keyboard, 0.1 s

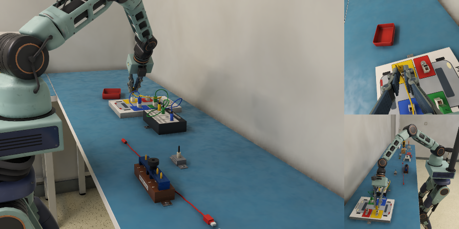R -160 389 1612, -23 80 56, 93 1 37, 13. Base. Camera 479, 1 30 95, 100 -2 0

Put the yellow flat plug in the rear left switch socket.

> f3 x13
